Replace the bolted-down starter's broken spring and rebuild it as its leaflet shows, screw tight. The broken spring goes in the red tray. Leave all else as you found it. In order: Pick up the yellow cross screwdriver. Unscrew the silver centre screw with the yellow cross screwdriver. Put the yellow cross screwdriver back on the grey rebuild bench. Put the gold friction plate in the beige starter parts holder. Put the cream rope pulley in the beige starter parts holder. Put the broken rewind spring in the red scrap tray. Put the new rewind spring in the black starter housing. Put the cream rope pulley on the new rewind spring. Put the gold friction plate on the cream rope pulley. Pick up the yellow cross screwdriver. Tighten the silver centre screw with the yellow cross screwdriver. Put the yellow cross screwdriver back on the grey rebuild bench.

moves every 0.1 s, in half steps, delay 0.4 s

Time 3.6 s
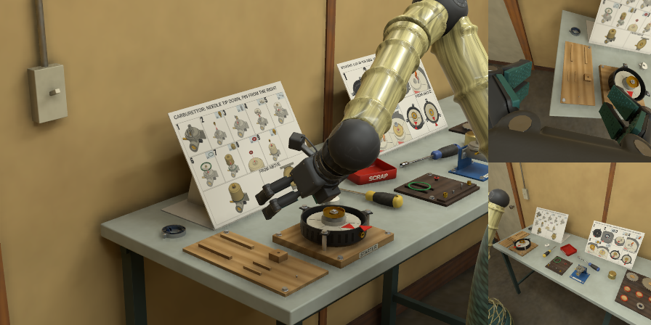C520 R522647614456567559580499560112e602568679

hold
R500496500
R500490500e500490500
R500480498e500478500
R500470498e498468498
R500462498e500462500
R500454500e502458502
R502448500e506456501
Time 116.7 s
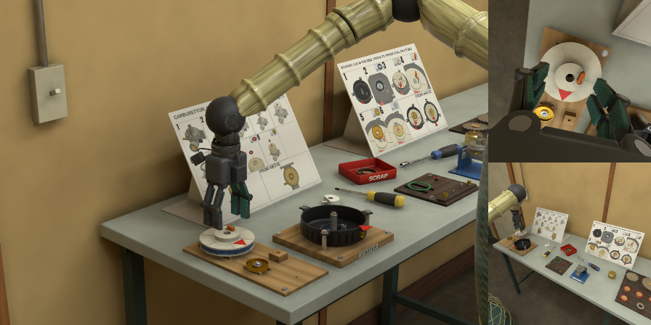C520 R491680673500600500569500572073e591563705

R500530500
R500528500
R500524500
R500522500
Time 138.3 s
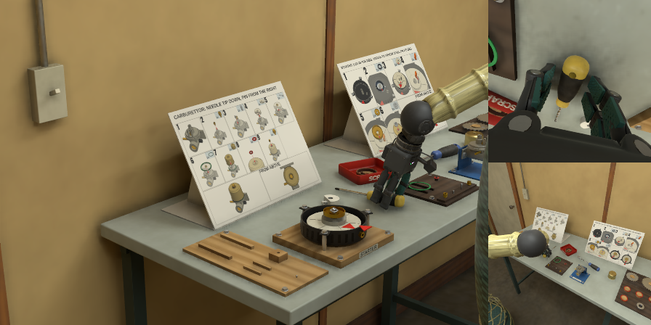C520 R592696739476595519437500423056e712584731

R500500500500500500465
hold
R500500498
hold
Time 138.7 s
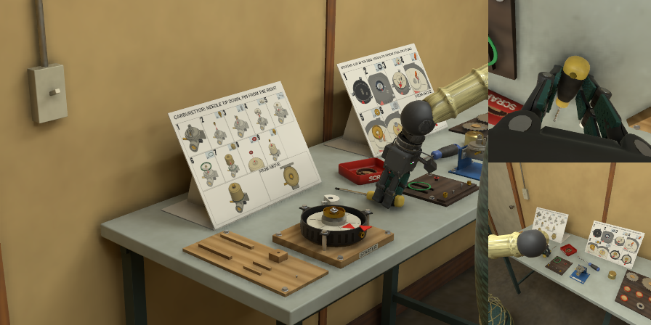C520 R592696739476595519437500422033e712584731

hold
R500468498497500496500
R500434498495500493500e515484491
R498404498492500489500
R500392498489500486500
R498386498489498484500e496454489
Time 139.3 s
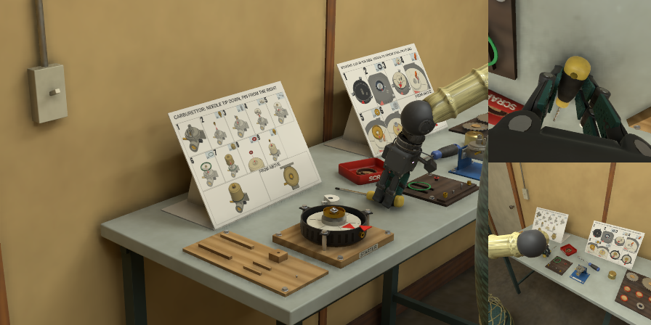C520 R592695739476595519437500422033e712584731

R496390499488492480500e482448491
R496404501486480470500e446430496
R494420499484468458500e414418500
R489434498483460452500e394420500
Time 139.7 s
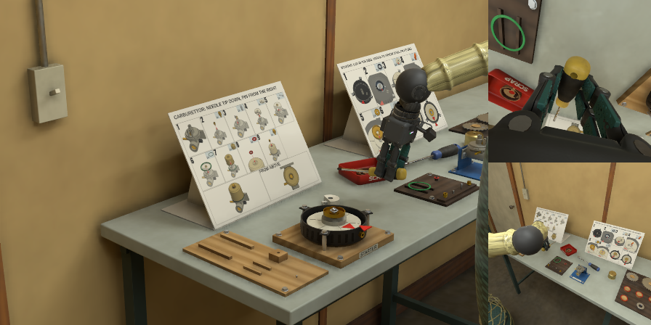C520 R592675739484598513437500422032e714578729

R489438498483458452500e387430497
R492440500481458453500e387440495
R494442499483458452500e387448493
R491456498486458450500
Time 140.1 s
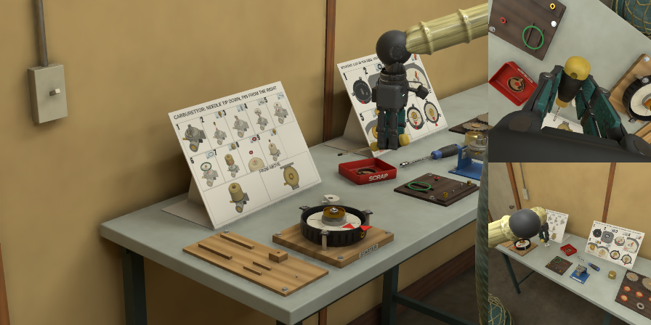C520 R591656739507600501452504412032e705565728

R489472496492458449500
R489492494502460445500
R490508492508460446500e366480479
R490516492510462445500e370492478
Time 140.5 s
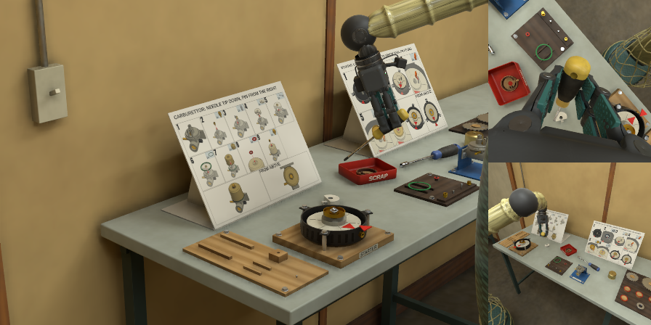C520 R590644740541591496483503401032e682552727

R490518492510462445500e371498474
R488524492512464443500e366508470
R486530490512468443500e366522470
R482542491515480448500e366538470
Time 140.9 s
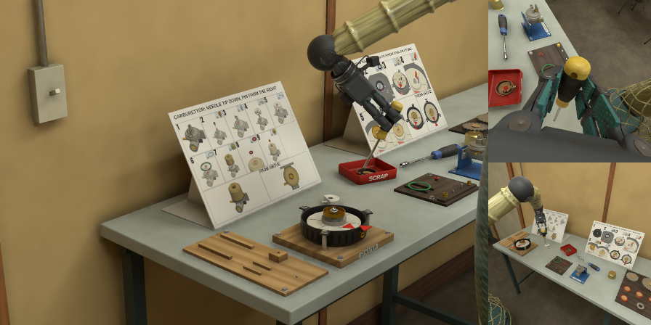C520 R588643739572568513514504401032e655544723

R480554492518492454500e358544458
R482558491517498460500e355544444
R480552490514498469500e373544441
R484536489510498480500e410536454
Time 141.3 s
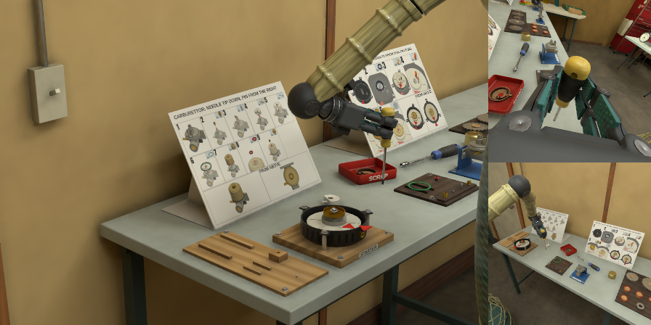C520 R586649737587533537539501408032e627546717

R493518493504500491500e457518478
hold
hold
hold
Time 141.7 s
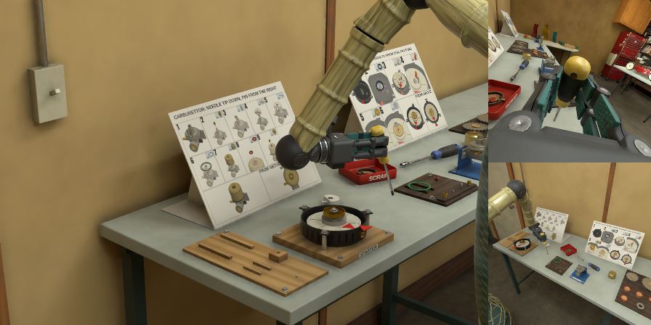C520 R582661735591503541541501409032e598556707

R482510491e472506479
R466522484e442512454
R453524478500500498500e425514435
R448520475498500500500e423510425
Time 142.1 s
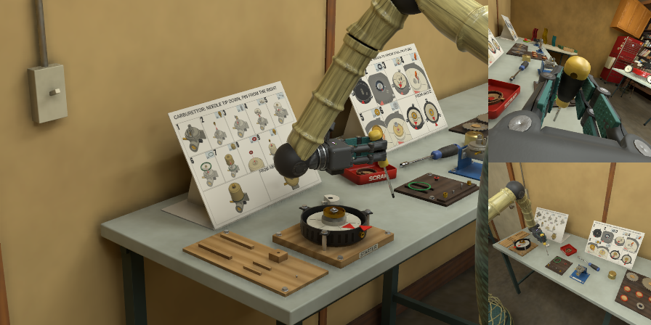C520 R582662735591501541541501409032e592559704

R449518477496498509500e440498432
R454514480492498520500e465482446
R464510484488498531500e485460452
R475504486485500537500e502442459
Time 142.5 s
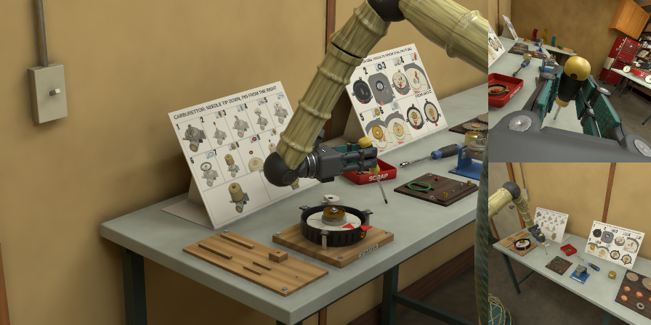C520 R574666732592499540540500408033e582561695

R482500489483500540500e528436487
R486500492481500540500
R489502498481500540500
R491502498481500540500
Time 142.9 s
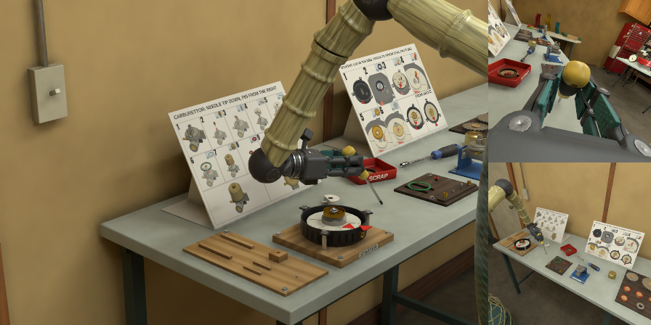C520 R565669728590516540541500409032e572558682

R491502496483500538500
R491500494484500534500
R489500494486500531500e562472535
R491502496487500529500e560476536
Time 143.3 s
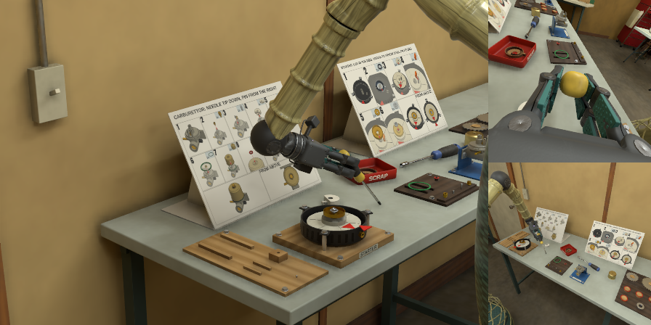C520 R562670727581546536541500409032e580546683

R493502497490500524500e550482529
R496500499491500518500
R496500499494500511500
hold
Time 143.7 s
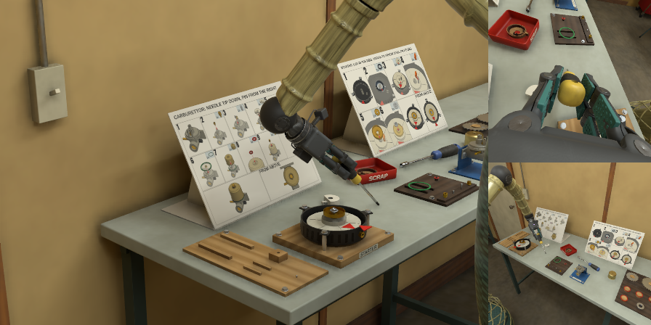C520 R560670726567567531541500409032e593538689

hold
R500490498
R500476498498500502500
R501462496494494499500
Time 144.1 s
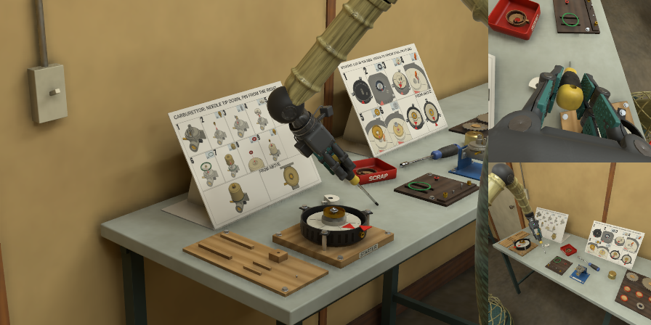C520 R559670725560575527541500409032e601535694

R500454490487484496500
R497438484479474496500e548470505
R496420480471464495500e565464510
R496412468465454498500e580464513
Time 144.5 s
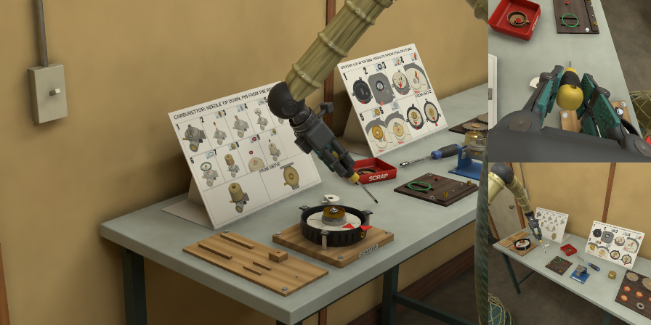C520 R559667725559576527542500409031e603533694

R493418454460444504500e591468519
R491430441455434509500e599480528
R489442431451430511500e601496540
R489454429454426513500e596510547
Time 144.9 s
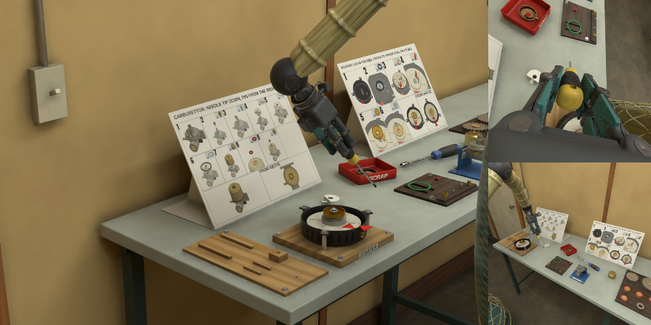C520 R558652722555580526561483423031e613526695

R489462431456422514500e589522548
R492474434463420517500e580532548
R492486438467418518500e570540550
R493490442471416518500e562546549
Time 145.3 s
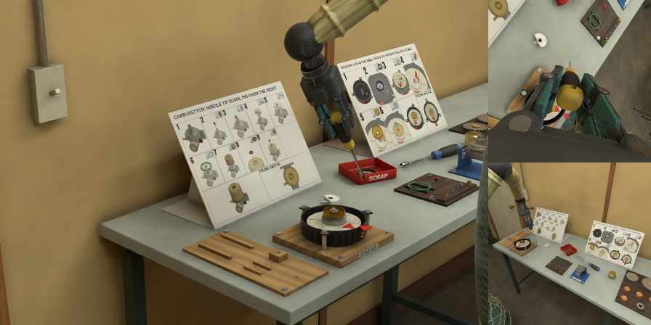C520 R556638708537591520590470470031e634521700

R494492446473416517500e554552547
R496498458478414512500e541554543
R497504472487414507500e525550538
R497506484491420506500
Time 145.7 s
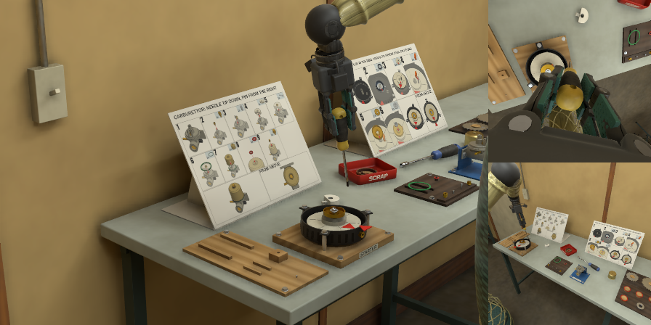C520 R554633695515598511592482535031e652527710

R498506488495430505500
R500504490496442503500
R500504492496454503500
R497508494498470502500
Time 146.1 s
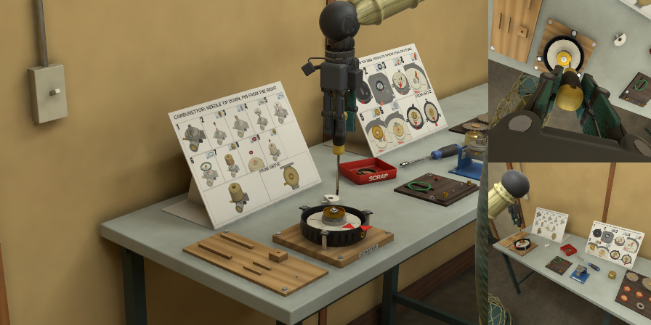C520 R553632687503600503553496585031e661537719

R498514498498484500500
R500510498500492500500
Re499508504
hold
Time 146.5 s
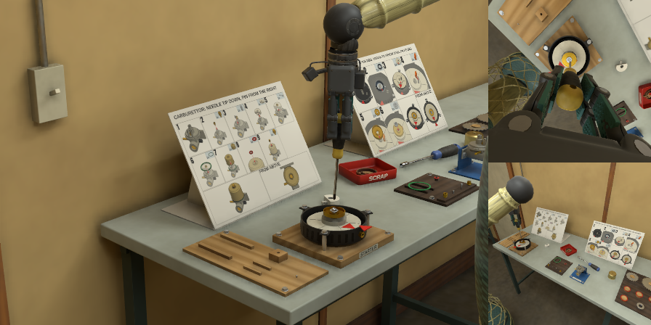C520 R553634685500600500516500599031e663543723

hold
R502506498
R502512498
R502512500
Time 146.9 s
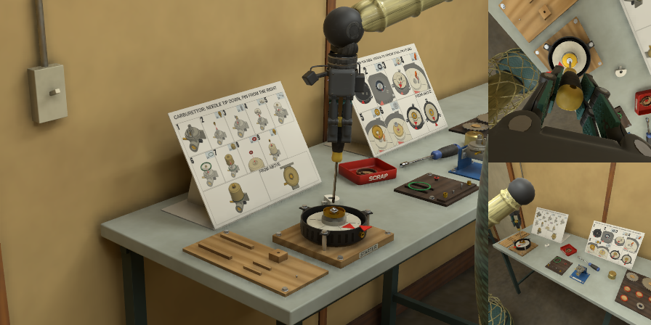C520 R553635685499600500510500599031e663545724

R500510500500502500500
R500510498500512500500
R499510496500528500500
R499506496500560500500
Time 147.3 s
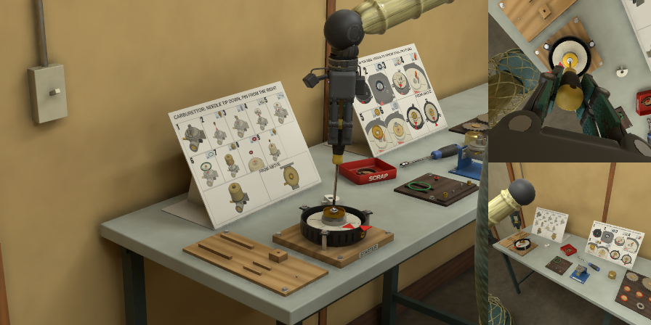C520 R554637685500600500510500599031e663546724

R497506494500590500500e490472481
R497506494500604500500
R495504495500606500500
R495504495500608500500e482456469
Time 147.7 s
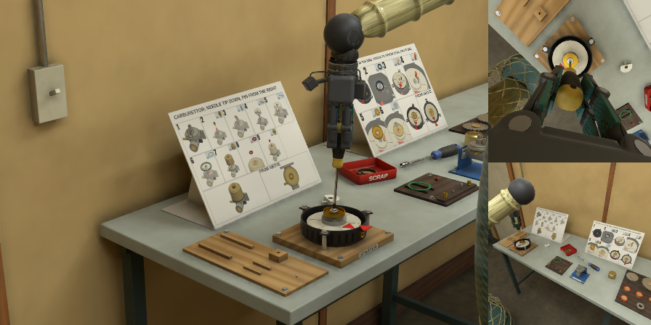C520 R554639684500600500526500597031e662545724

R493504497500610500500
R494504499498612500500
R494504499498612500500e478452457
R494506499500612500500
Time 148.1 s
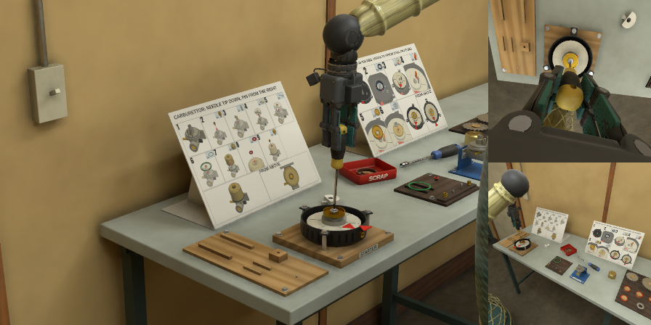C520 R553639683500600500586500551031e660537719

R494506501500612500500e472448448
R494506503500612500500
R495506505500612498500e468446439
R497506505500612498500
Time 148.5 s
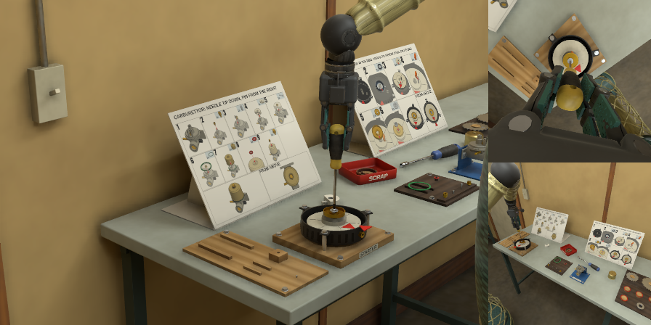C520 R552639683499600500596501471031e656527711

R499506504500612498500
R501506504500612498500e461448424
R503506506500612498500
R503506506500612498500
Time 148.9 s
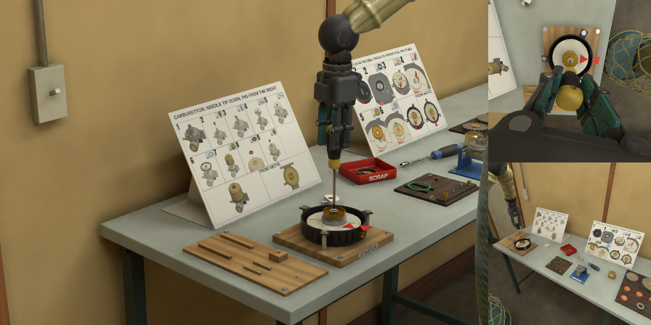C520 R550639684499600500542500409032e651516699

R503506506500612498500e453460413
R505506503502612498500
R506506501502612498500
R506506501500612498500e444474407
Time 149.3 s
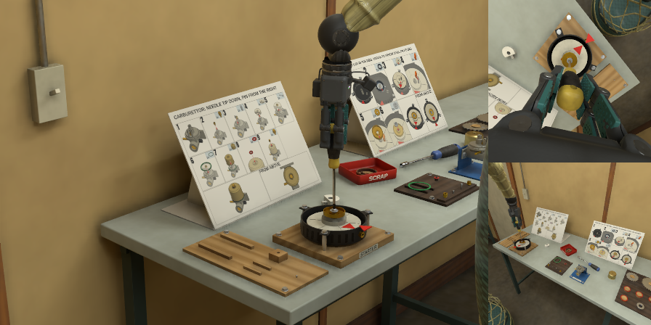C520 R550639685499600499461499408032e644504683

R506508499499608496500
R504506499501574496500
R502506500501530496500
hold
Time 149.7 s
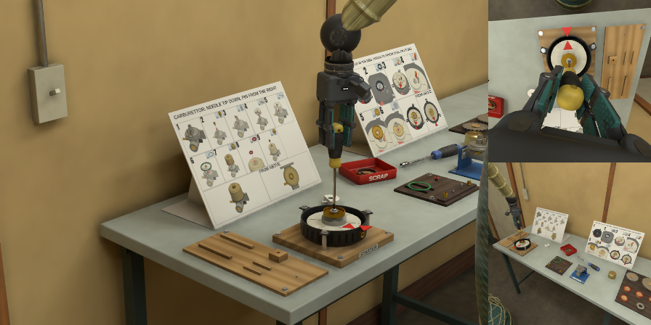C520 R551639686498600500406498467032e635496664

R502506502500500498500
hold
R498498498e496500499
R495490497502496498500e502498498
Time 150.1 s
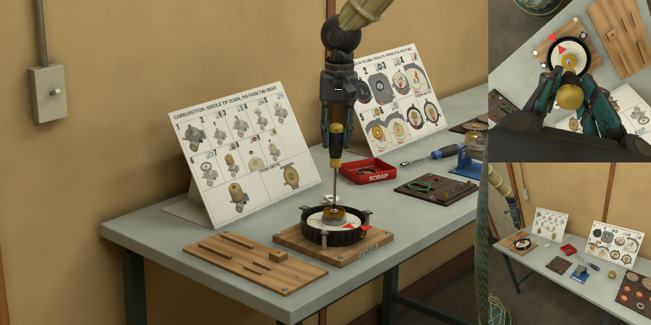C520 R552639686499600500401499510032e628493651

R495488497502460498500e519504527
R497492496500414500500
R498498498500390500500
R498500498500386500500
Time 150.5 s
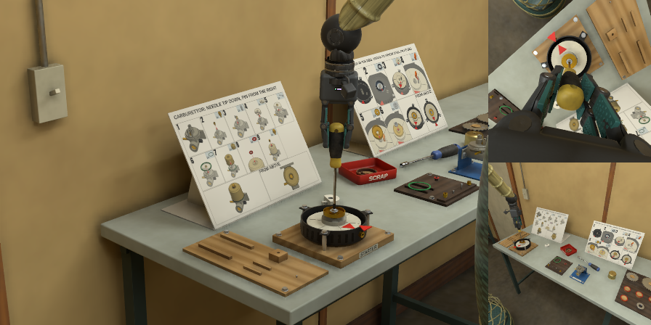C520 R552639686499600500401499511032e628493651

R497498494500386500500e551536598
R499498494500384500500
R502500498500384500500
R501502496500386500500e541552588
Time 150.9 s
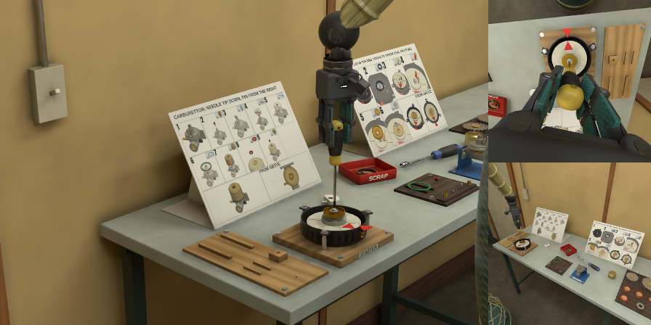C520 R551637686500600501414500449032e635495663

R501500494500386500500
R501498496500384500500e536558581
R504498497500384500500
R504500499500384500500e529560570
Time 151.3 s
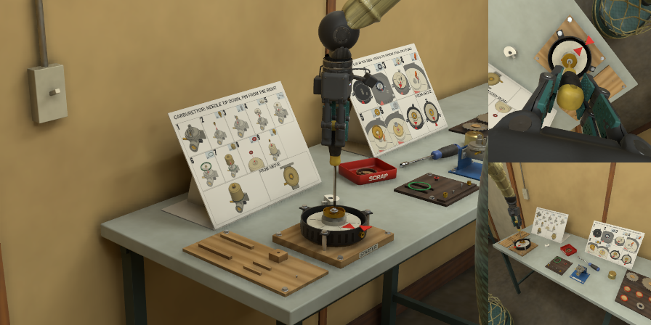C520 R551637685500600500484500401032e645504683

R504500499502386500500
R504500499502386500500e523560557
R504500499500386500500
R504500501500388500500
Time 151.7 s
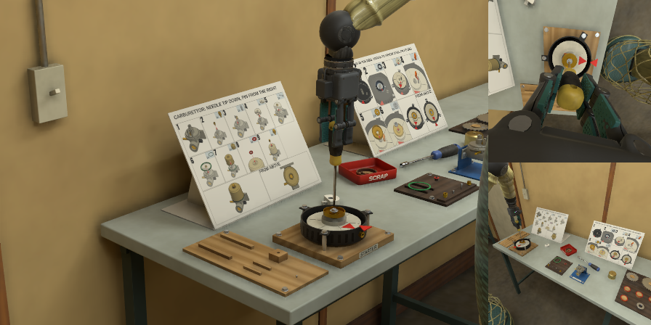C520 R552637684500600500565500424032e653516700

R502500502500390500500e514552540
R502500500502390500500
R500500502502390500500e508548533
R500500502500394500500
